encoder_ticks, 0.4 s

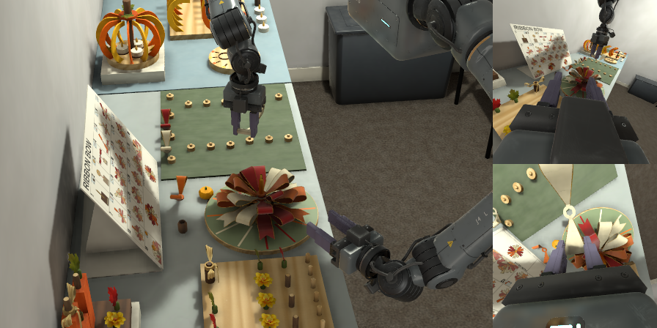R joints 80 38 -111 122 -71 -21 117, 327 -162 170, 0 0 -100, -81 58 0, 34. L joints -6 76 -54 99 17 59 44, 317 283 221, 33 -95 0, -95 -33 -1, 49. Torso joints 736. Base. Camera 838 1339 1255, -26 -76 -60, -94 34 -2
2955,2479,789,3430,1246,1811,3378,34,1984,2918,1431,3175,2242,2721,2546,49,736,0,0,2048

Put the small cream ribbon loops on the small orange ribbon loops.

2990,2246,791,3294,1243,1889,3568,30,1983,2918,1431,3175,2241,2721,2545,49,737,0,0,2048
